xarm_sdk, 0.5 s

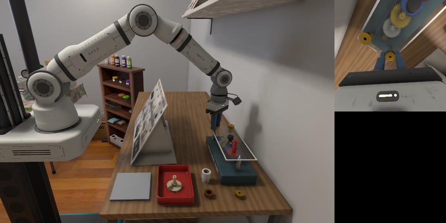R 708 81 918, 0 1 -100, -72 -69 0, 26. Base. Camera 459 -706 1324, 4 92 -39, 100 -4 1
arm.set_servo_cartesian([708.3, 80.6, 918.1, -179.9, 0.3, -46.4])
arm.set_gripper_position(203)
base.move(0.0, 0.0, 0.0)

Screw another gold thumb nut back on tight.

arm.set_servo_cartesian([708.1, 79.8, 918.9, -180.6, 0.0, -107.9])
arm.set_gripper_position(2)
